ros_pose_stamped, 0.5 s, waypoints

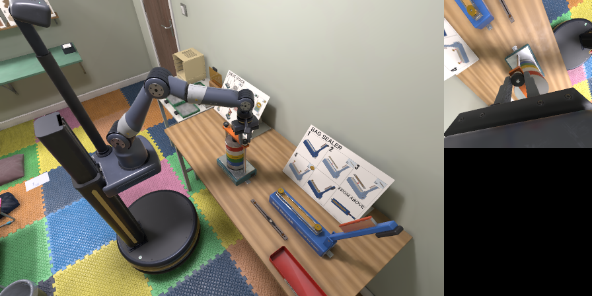R 521 -348 288, 0 0 -100, -97 25 0, 28. Base. Camera 47 -959 1051, 34 60 -72, 83 -55 -6
pose: {position: {x: 0.5214, y: -0.3479, z: 0.2882}, orientation: {x: 0.611, y: -0.792, z: 0.001, w: 0.002}}
gripper: {position: 0.0277}
base: {forward: 0.0000, left: 0.0000, turn_left: 0.000}

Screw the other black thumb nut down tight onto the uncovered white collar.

pose: {position: {x: 0.5214, y: -0.3480, z: 0.2884}, orientation: {x: 0.578, y: -0.816, z: 0.000, w: 0.002}}
gripper: {position: 0.0168}
base: {forward: 0.0001, left: -0.0002, turn_left: 0.000}
